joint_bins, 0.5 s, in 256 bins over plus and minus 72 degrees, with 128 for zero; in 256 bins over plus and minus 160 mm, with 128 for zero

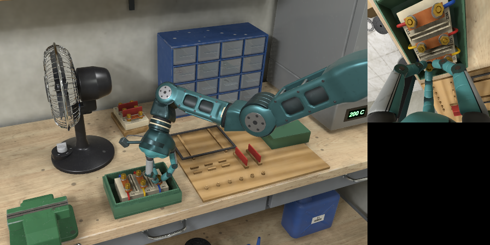R joints -5 42 50 40 -94 90, 589 114 76, 0 0 -100, 13 -99 0, 14, tips 0 -13 153, 15 9 153, -14 8 153. Torso joints 824. Base. Camera 13 836 833, 48 -70 -53, -82 -57 2

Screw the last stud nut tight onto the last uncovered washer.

122 109 163 95 166 218 26 128 126 129 129 128 128 125 130 129 128 128 128 128
